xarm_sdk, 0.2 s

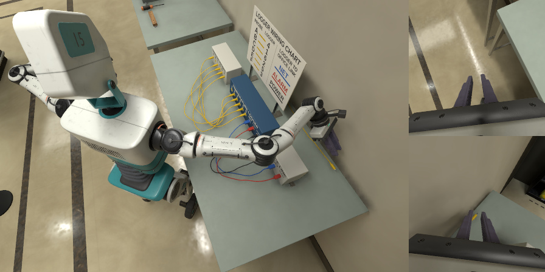R 315 -857 137, -23 -68 -69, -95 32 0, 24. L 391 360 161, 28 13 -95, 42 -91 0, 24. Base. Camera -204 -493 973, 42 22 -88, 35 -93 -7
right.set_servo_cartesian([314.8, -857.1, 137.4, 179.7, -46.0, -108.5])
right.set_gripper_position(157)
left.set_servo_cartesian([390.9, 359.6, 161.2, -179.9, -17.9, 24.6])
left.set_gripper_position(158)
base.move(0.0, 0.0, 0.0)

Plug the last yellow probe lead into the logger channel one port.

right.set_servo_cartesian([315.2, -857.2, 118.0, 179.6, -46.0, -108.5])
right.set_gripper_position(270)
left.set_servo_cartesian([390.9, 359.7, 161.1, -179.9, -17.9, 24.7])
